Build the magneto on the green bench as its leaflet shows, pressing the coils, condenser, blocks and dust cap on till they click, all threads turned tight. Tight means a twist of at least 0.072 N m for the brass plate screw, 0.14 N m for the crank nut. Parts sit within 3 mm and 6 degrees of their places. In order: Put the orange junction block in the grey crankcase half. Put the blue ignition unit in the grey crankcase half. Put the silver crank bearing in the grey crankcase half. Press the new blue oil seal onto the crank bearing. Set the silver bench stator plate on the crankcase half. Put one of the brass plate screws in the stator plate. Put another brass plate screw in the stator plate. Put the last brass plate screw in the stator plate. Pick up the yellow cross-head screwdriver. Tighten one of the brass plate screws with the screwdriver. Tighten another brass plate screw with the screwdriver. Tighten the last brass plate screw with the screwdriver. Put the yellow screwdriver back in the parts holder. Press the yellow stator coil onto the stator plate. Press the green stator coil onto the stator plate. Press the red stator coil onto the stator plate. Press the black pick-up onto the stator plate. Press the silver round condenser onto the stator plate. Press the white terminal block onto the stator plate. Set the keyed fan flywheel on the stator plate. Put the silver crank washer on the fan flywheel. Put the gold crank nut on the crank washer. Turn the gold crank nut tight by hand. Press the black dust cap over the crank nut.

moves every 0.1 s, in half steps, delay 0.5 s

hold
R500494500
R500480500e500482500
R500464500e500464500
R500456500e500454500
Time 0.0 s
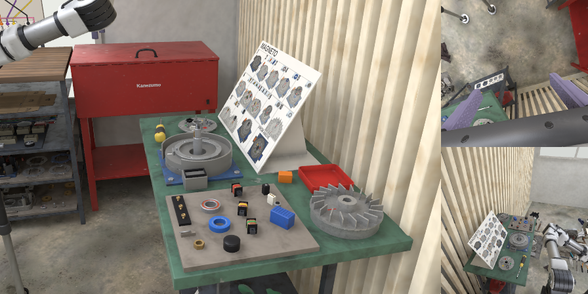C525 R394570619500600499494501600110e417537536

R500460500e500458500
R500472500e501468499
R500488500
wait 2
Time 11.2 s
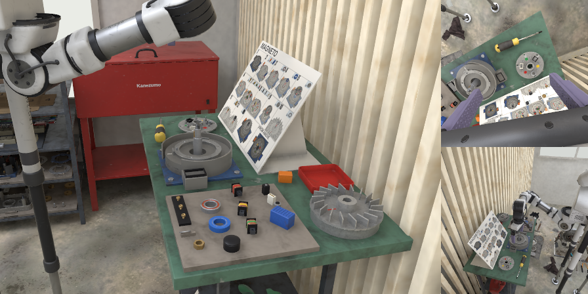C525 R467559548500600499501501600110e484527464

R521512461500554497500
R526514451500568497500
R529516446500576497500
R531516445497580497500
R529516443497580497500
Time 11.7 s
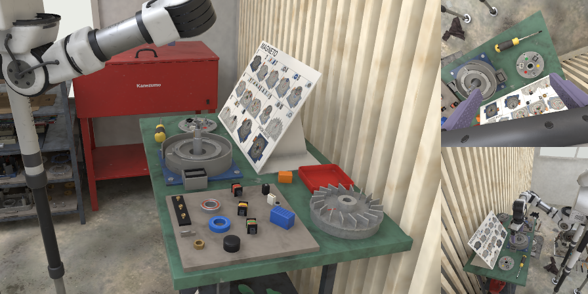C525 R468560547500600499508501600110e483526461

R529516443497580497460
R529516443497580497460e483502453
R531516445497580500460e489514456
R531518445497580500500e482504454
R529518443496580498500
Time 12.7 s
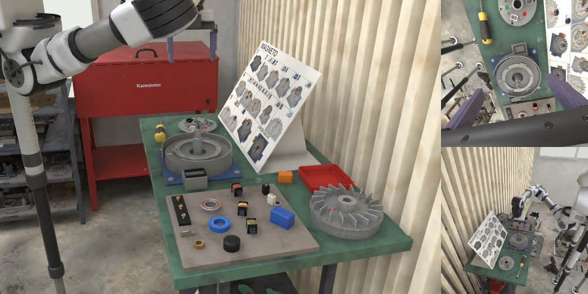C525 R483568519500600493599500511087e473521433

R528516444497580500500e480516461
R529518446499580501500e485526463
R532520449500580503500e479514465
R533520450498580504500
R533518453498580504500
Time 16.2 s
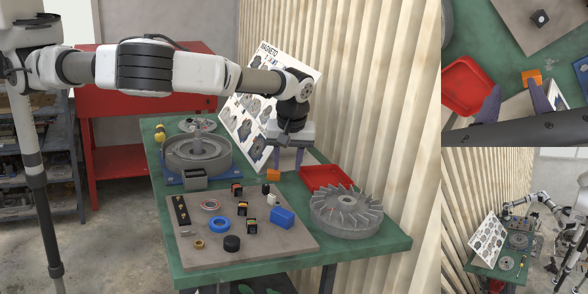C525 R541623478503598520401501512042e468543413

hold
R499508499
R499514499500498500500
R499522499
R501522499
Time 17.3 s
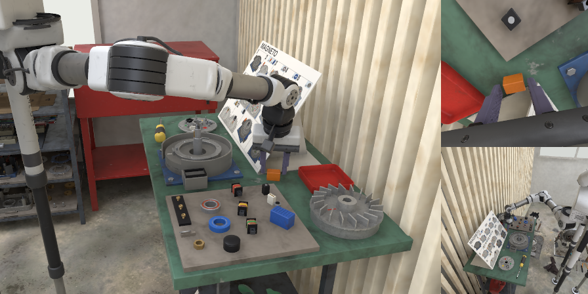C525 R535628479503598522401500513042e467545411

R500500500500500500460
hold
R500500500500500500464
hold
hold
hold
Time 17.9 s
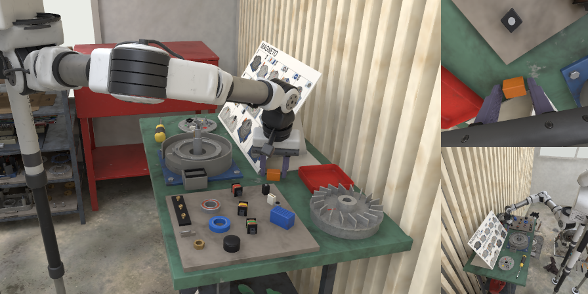C525 R535629480503598522401500513036e467545411

R500486500
R497468500
R485444498
R470428497500498500500
R462422506500486500500
R455432517500470500500
R455450522500448500500
R460464521500432500500
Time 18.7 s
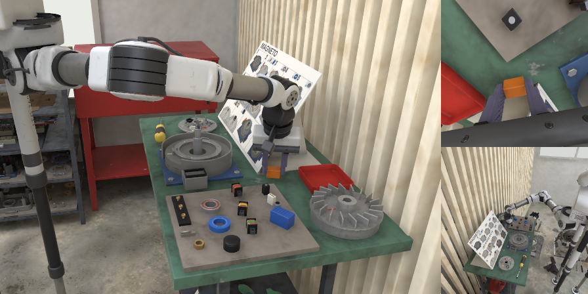C525 R534625480503598522401500513033e465542410

R464472523500426503500
R464476525499424501500
R462478527500424500500e518514513
R462480527500424500500
R463482528500424500500
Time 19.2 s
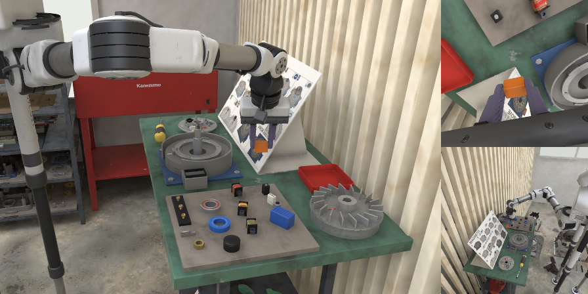C525 R524608482498598522401501486033e461535408

R465484530500424500500
R466486531500422500500
R469488531499424501500
R470490533499424501500
R470492536500424500500
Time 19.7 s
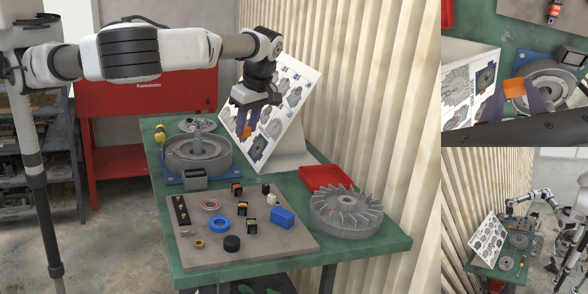C525 R514602489484598515432500426033e466537412

R470494536500424500500
R473496536500424500500
R476498536500424500500
R477500537500424500500
R479500539500424500500
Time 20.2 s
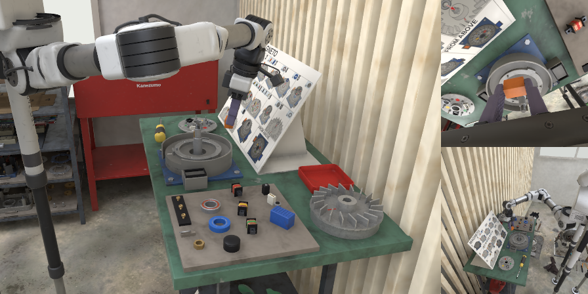C525 R506599497477597501496500400033e472538420

R477502540500424500500e524510543
R477502540500424500500e522512542
R479504539499424499500e515488543
R480506540500424500500e510470543
R480510540500424500500
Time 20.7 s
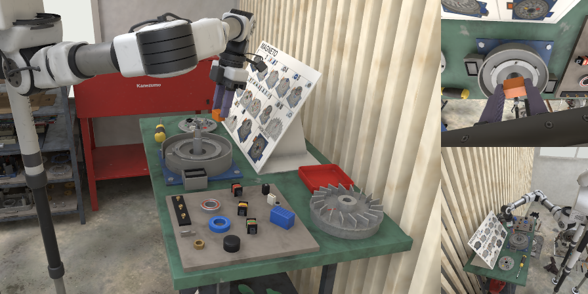C525 R499598506482597486561500420033e479539431

R481516539500424500500
R482526536501428499500
R479546539501450499500
R476564539500472500500
R480566529
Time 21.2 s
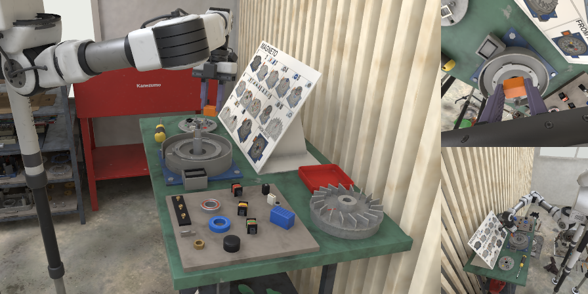C525 R493599517495597477597500478033e483536442

R487554515
R494530505
hold
R500500500500500500500
hold
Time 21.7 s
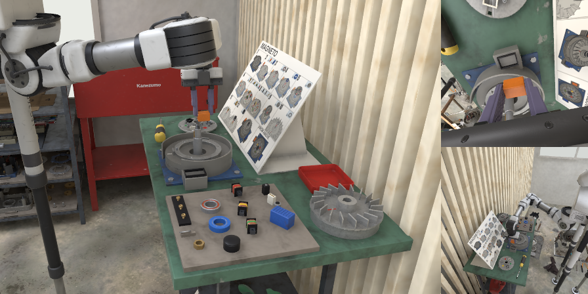C525 R488610526506597477597500524033e486543451

R500502500
R500508500
R499516501500498500500
R499516501
R500512500
R500510500
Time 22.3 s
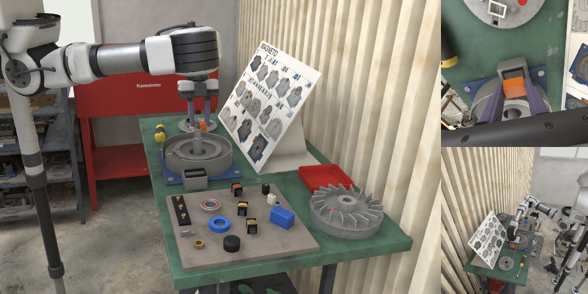C525 R486616528506597478597500524033e487545452

R500510500
R500512500
R500514500
R500518500
R500520500
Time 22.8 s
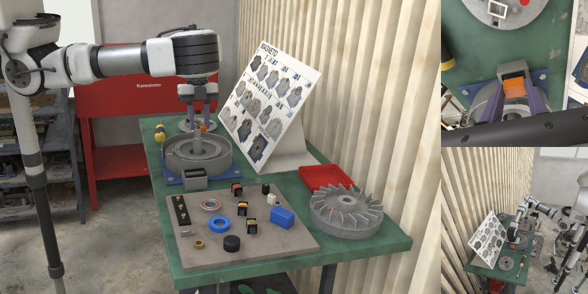C525 R486619528506597477597500525033e487546452

R500522500
hold
hold
R500508500
R500496500
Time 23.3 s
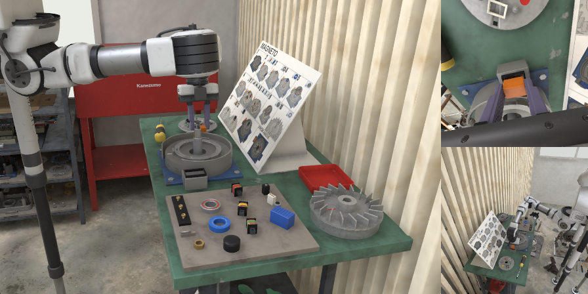C525 R486619528506597476597500525033e488546453

R500484500
R499476499
R499482499
hold
hold
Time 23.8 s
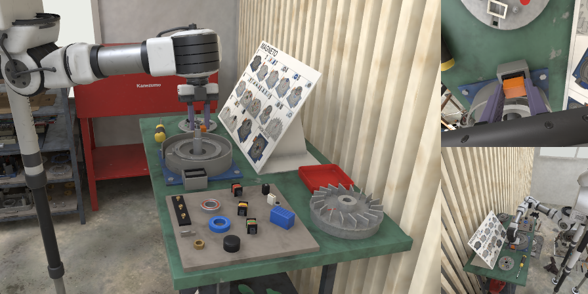C525 R486619528506597477597500525033e487546452

R503508500
R501516501
R501518501
R501514501
R500510500
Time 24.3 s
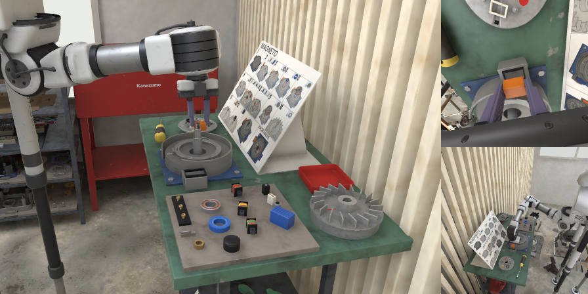C525 R486616528506597478597500525033e487544451

R499510501
R500510500
R500514500
R500516500
R500520500
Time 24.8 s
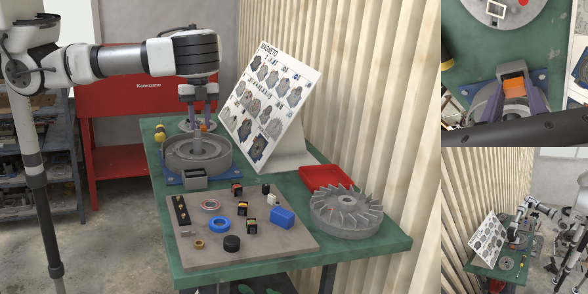C525 R487619528506597477597500525033e487546452

hold
hold
R500508500
R500494500
R501484499
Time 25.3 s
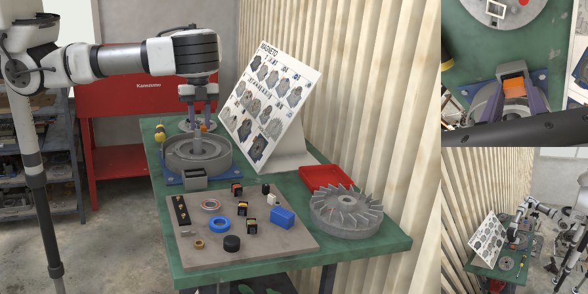C525 R487619528506597476597500525033e488546453

R501476499
R500482500
hold
hold
hold
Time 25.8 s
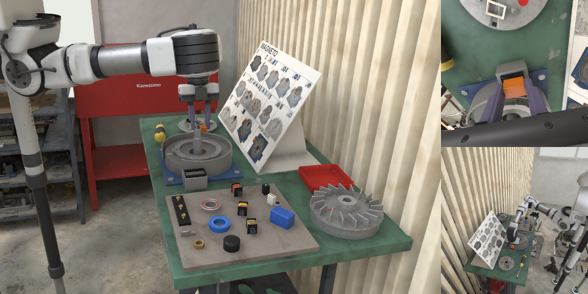C525 R487618528506597478597500525033e487545452

R499508501
R497516503
R497516503
R499510501
hold
hold
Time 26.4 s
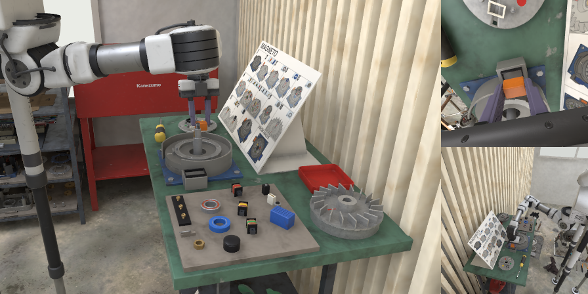C525 R487616528506597478597500525033e487544452

hold
R500502500
hold
R500504500
R500506500
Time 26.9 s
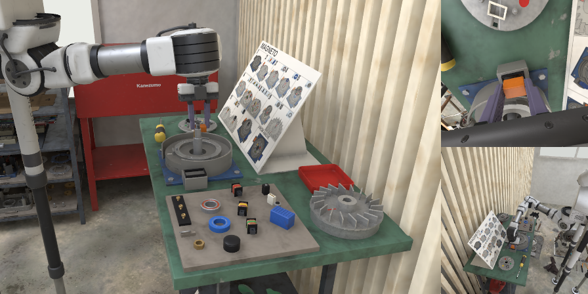C525 R486618528506597478597500525033e487545452

R500508500
R500508500
R500510500
R500508500
R500506500
R500508500
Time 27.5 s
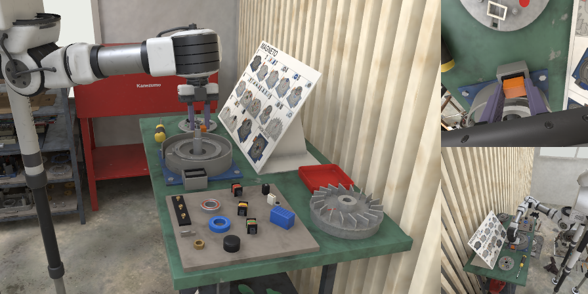C525 R486619528506597478597500525033e487546453

hold
hold
R500512500
R500518497
R500526497
R500532497
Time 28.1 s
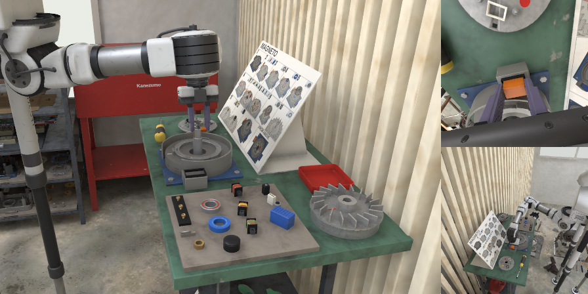C525 R486620528506597477597500525033e488546453

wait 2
R500522497
R500512497
R500506500
R500502500
R500500500
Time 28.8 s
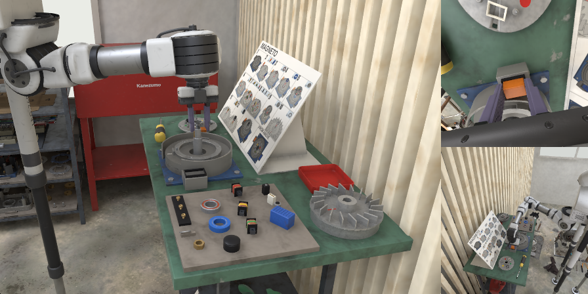C525 R486621528506597477597500525033e488547453

R500498500
hold
hold
R500498500500500500510
R500498500500500500508
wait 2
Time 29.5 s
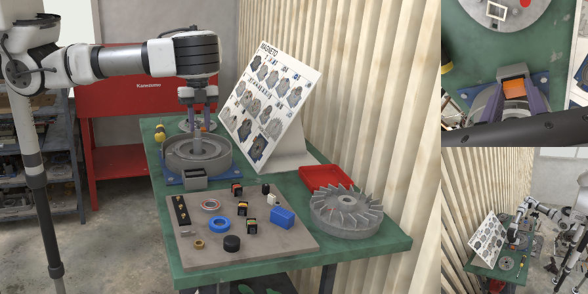C525 R486621528506597477597500525033e487546453

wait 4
R500474500
R500448497500502500513e495480491
R511432482501508501500
R524434461504514502500
R544448438506522500500
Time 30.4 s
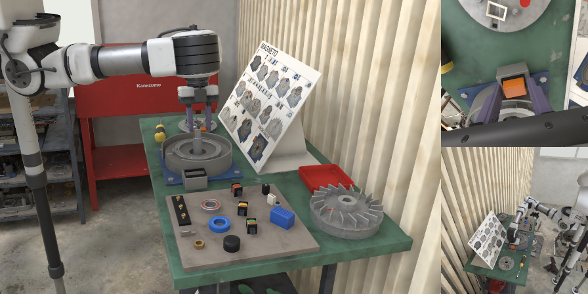C525 R486620528506597478597500525041e487546453

R554464417506524500500
R559480408506526500500
R559488405506526500500
R559494405506526500500
R558498403506526500500
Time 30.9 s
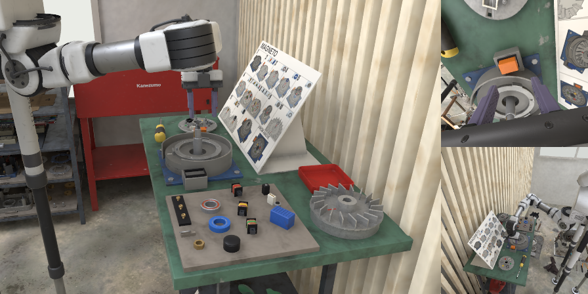C525 R491606521503598480599500515054e484540443

R553504402506526500500
R552506400504526499500
R549510400506526497500
R545510398506526497500
R542514396506526497500
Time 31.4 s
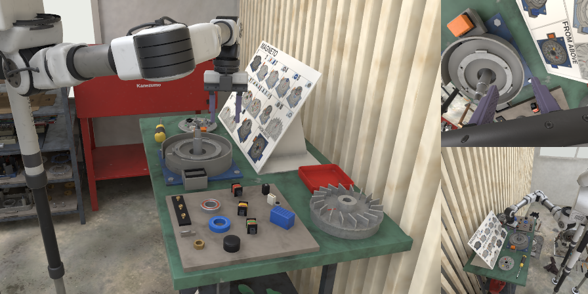C525 R507602497498599485600500492054e474540422

R541516397506526497500
R538518397504526496500e465526462
R534520395503524497500e465524465
R531524395506524497500
R531526395504526496500
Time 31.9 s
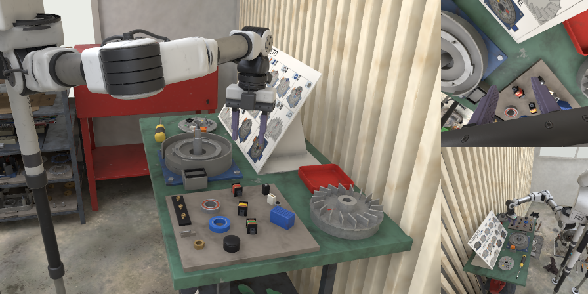C525 R519605470497600491595500468054e463543407

R529530399504526496500
R526534408504524496500
R518538429503520497500
R512534454500514497500
R506520480
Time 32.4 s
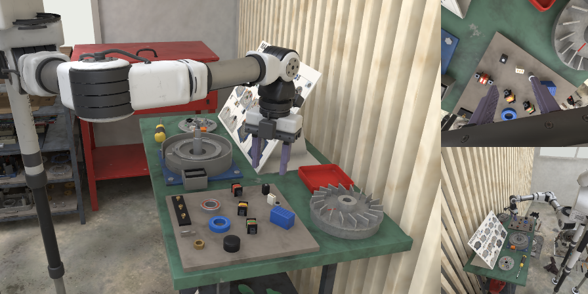C525 R529610443498600497585500447054e453549397

R503508494
R500502500500500500500
hold
hold
R497510503500502500500
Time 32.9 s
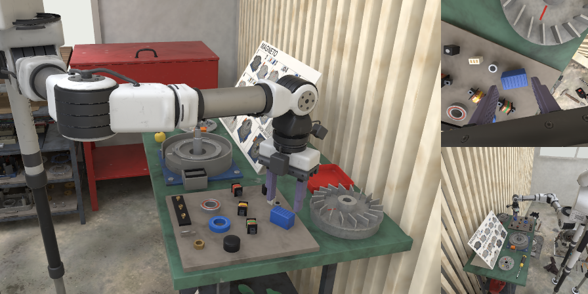C525 R533618427500600499576500435054e450554394

R496520504500504500500
R497530503
R500532500
R500526500
R500518500
R500510500
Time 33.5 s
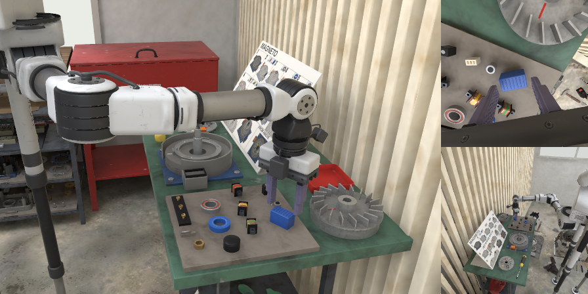C525 R533621428500600499575500434054e449555394

hold
hold
R500498500500500500460
R500498500500500500460
R500500500500500500460
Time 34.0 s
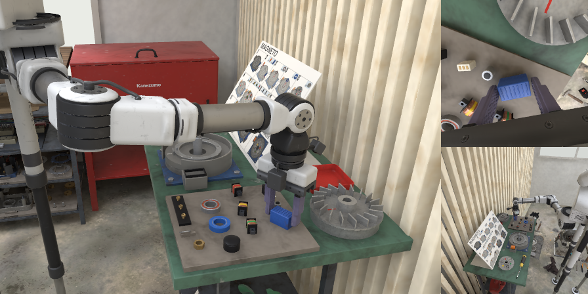C525 R533627428500600500575500434054e450558394

hold
R500500500500500500460
R500500500500500500490
R500500500500500500490
R500500500500500500490
hold
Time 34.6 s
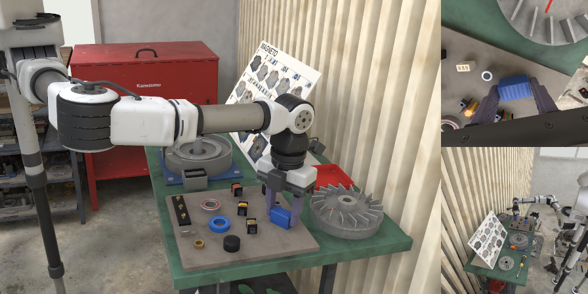C525 R533627428500600499575500434045e450558394

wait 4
R500486500
R499472501500498500500
R488456511500490500500
R474452524500478500500
R456460541500470500500
R441474551501464501500
R434488558501462501500
R434496558500462500500
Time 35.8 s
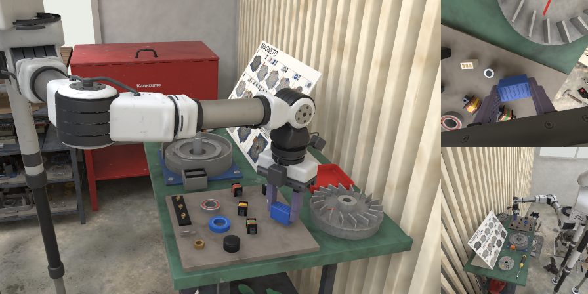C525 R532622429500600499577500436045e449556394

R435500560500464500500
R435500560501464501500e485504492
R434500561500462503500e493506495
R433500560500462503500
R435498560500462500500
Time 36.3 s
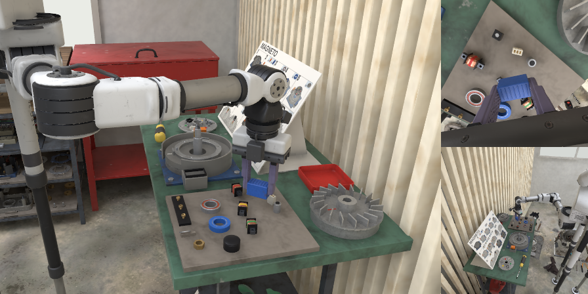C525 R517615441500600499593499463045e443551390

R435502560500464500500
R438500557500464500500
R441500554501466501500
R452498545501472501500
R466498531500482500500
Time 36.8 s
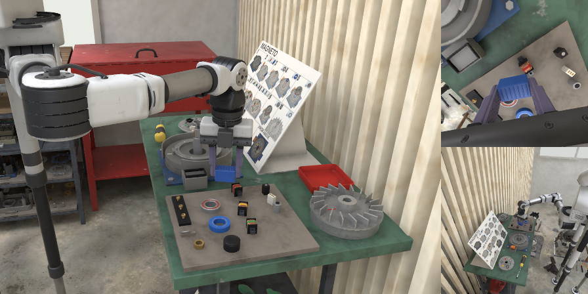C525 R500616457500600499600500496045e440552389

R482500516500490500500
hold
hold
hold
R499510501
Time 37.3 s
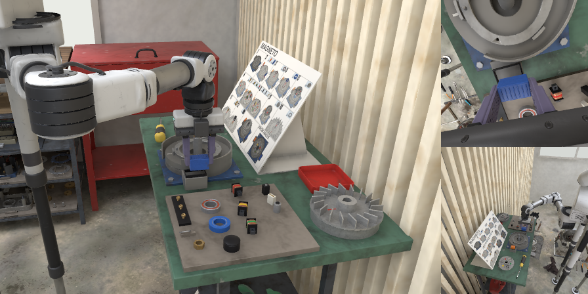C525 R486615469500600499597500522045e442551390

R499518501
R499518501
R500512500
R500510500
R500508500
R500508500
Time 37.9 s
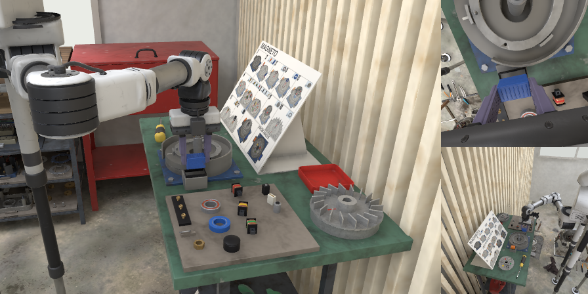C525 R485617470500600499597500524045e443552390

R500508500
R500508500
R500506500
R500506500
hold
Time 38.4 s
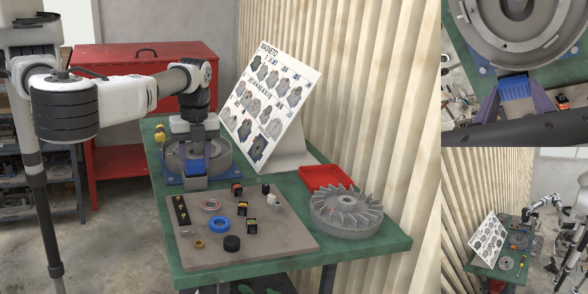C525 R485620470500600499597500524045e443553390

hold
R499512499
R500518497
R500524497
R501530499
R501530499499500501500
R500528497
R500520497
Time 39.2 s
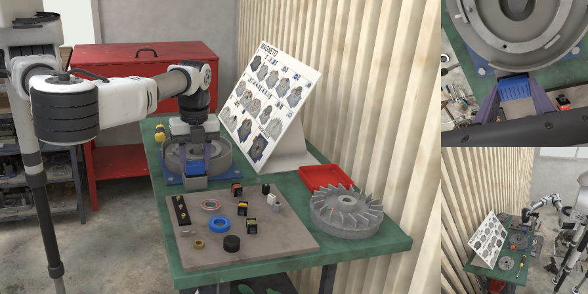C525 R485621470501600500597500524045e443554390

R500512497
R500506497
R500502497
R501500499
R501498499
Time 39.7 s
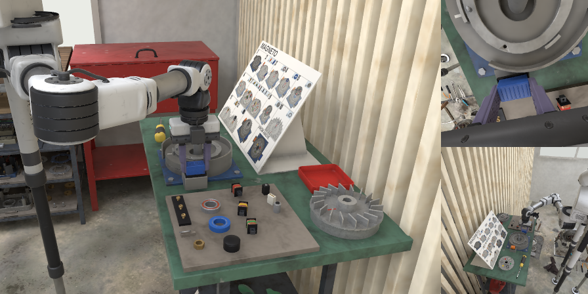C525 R485621470500600500597500524045e443554391

hold
hold
R500498497499500501510
R500498497499500501508
hold
hold
R500498500
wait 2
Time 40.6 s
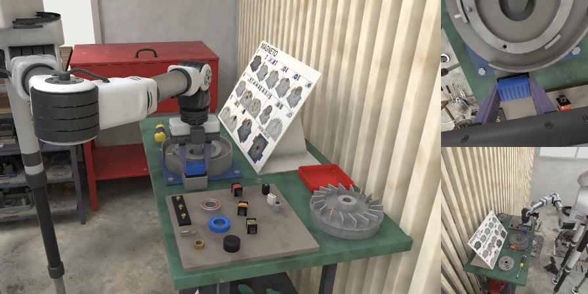C525 R485621470500600500597500524045e443554390

hold
R500474500
R500448497
R505438487501506499500
R510446472500512500500
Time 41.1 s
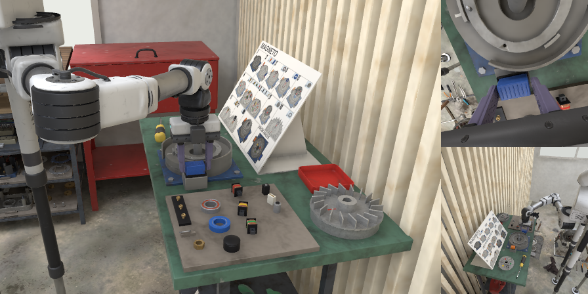C525 R485621470499600499597501524053e443553391

R518474446500518500500e461494484
R524502426500522500500e451514477
R526526419500522500500e453524478
R526538422500522500500e460522483
R523548430500522500500e465520486
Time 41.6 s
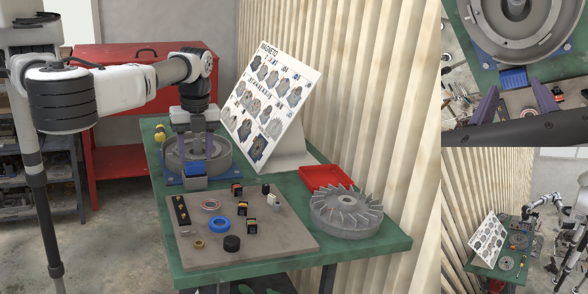C525 R486611468500600500598500521053e440547390

R521546437499520499500e475522491
R515540454499514499500e485518495
R510530472500510500500e492516497
R505518487500506500500
hold
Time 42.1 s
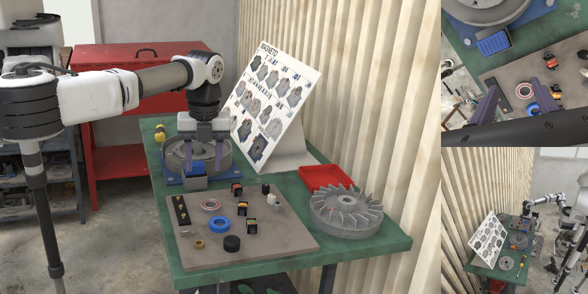C525 R492614449499600500600501502053e429552384

hold
hold
hold
R500514500
R500528500
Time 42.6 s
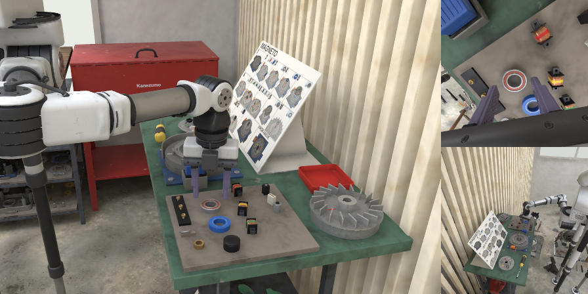C525 R495622441499600500600501492053e426556383

R501528501
R500518500
R500508500
hold
hold
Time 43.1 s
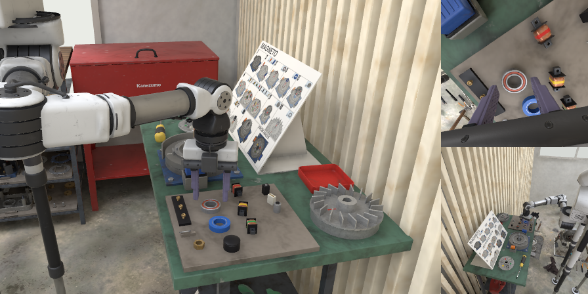C525 R495625441500600500600500492053e426557383

R500500500500500500460
R500500500500500500460
R500500500500500500460
hold
R500500500500500500460
R500500500500500500490
R500500500500500500490
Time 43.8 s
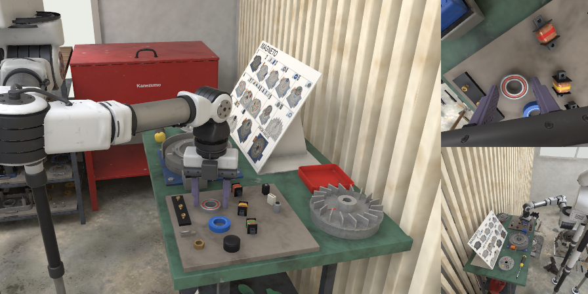C525 R495627441500600500600500492053e427558383

R500500500500500500490
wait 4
R500486500
R500470503
R498450518
R493438539
R490434563
R488436579
R487440589
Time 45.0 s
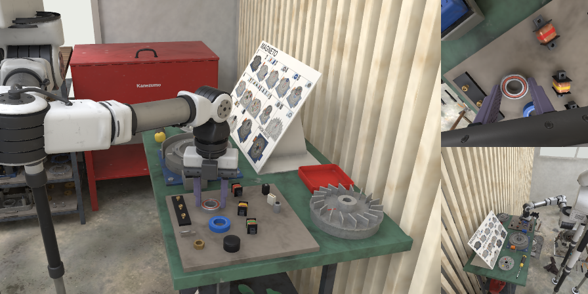C525 R495626441500600500600500492044e427557383

R486446591
R486450594
R486454597
R486458600
R485464601
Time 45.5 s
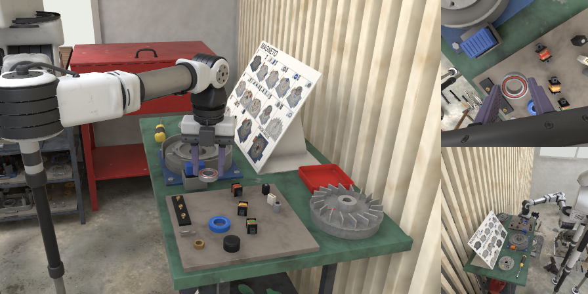C525 R493610455500600499600500492044e436548388

R485474598
R485484593
R489502570
R493516545
R496516520
